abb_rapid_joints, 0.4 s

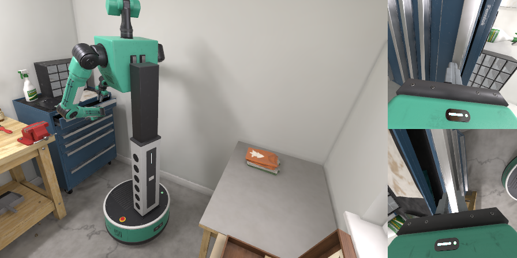R joints 70 23 -107 86 49 -53 -25, 635 -61 1009, 37 11 -92, -88 -27 -38, 22. L joints 24 16 -74 73 -44 -71 17, 598 107 914, 89 27 -38, 36 12 93, 0. Torso joints 942. Base. Camera -1133 772 1740, 54 -70 -47, -75 -65 10
T_ROB_R: MoveAbsJ [69.9,23.0,-107.0,85.6,48.8,-52.8,-25.4], vmax, fine, tool0;
T_ROB_R: g_MoveTo 21.6;
T_ROB_L: MoveAbsJ [24.2,15.5,-73.9,72.9,-43.5,-70.9,17.1], vmax, fine, tool0;
T_ROB_L: g_MoveTo 0.0;
Set_torso [941.7];
Set_base [0.0,0.0,0.0];

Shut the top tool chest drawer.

T_ROB_L: MoveAbsJ [25.1,15.3,-73.7,71.3,-43.6,-69.3,17.3], vmax, fine, tool0;
Set_base [-0.1,0.0,0.0];
